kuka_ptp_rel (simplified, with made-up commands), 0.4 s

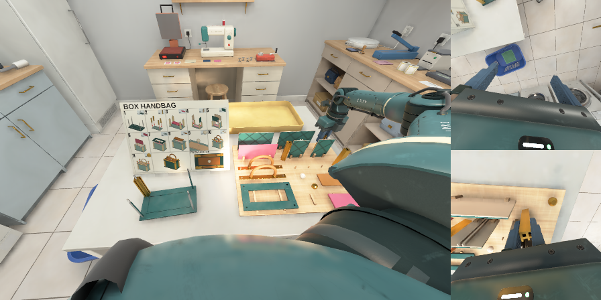R joints 72 77 -97 49 -77 68 -20, 365 -689 91, 0 -1 -100, -17 -98 1, 19. L joints 130 55 -111 80 -70 105 -119, 475 377 426, 0 0 -100, -61 79 0, 110. Torso joints 477. Base. Head -29 46. Camera 99 -39 586, 61 -34 -72, -49 -87 0

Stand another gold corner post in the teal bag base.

R: PTP_REL {A1 0.79, A2 0.62, A3 0.24, A4 0.82, A5 -0.73, A6 0.75, A7 0.39}
R: GRIP(0.0)
L: PTP_REL {A1 0.04, A2 0.08, A3 0.01, A4 0.08, A5 -0.01, A6 0.01, A7 0.02}
